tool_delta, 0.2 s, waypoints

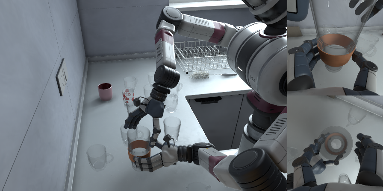R -23 596 679, -42 85 -33, -62 0 78, 112, tips 0 -65 146, 23 64 147, 0 64 147, -23 64 147. L -24 691 670, -96 17 20, 20 0 98, 82, tips 0 51 145, 23 -49 147, 0 -48 147, -23 -43 147. Camera 764, -1 53 85, 100 2 0

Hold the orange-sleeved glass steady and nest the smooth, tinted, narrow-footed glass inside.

R500500470500500500514t500492501i500508500m500508500r500508500 L500500500500500500504t500502500i500497500m500497500r500497500
